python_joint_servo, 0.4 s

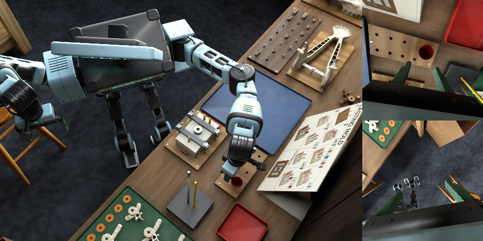R joints 30 131 36 109 138 -98 38, 380 -322 280, 0 0 -100, 0 -100 0, 110. L joints 139 29 -93 61 99 -99 66, 653 250 107, -1 0 -100, 56 -83 0, 58. Torso joints 279. Base. Camera 1016 -54 1201, -50 16 -85, 32 95 -1
right.servo_j([0.525, 2.291, 0.620, 1.900, 2.413, -1.705, 0.658])
right.gripper.move(0.110)
left.servo_j([2.419, 0.505, -1.630, 1.061, 1.736, -1.728, 1.155])
left.gripper.move(0.058)
torso.move(0.279)
base.move(0.000, 0.000, 0.000)

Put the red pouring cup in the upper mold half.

left.servo_j([2.384, 0.443, -1.634, 0.885, 1.699, -1.707, 1.036])
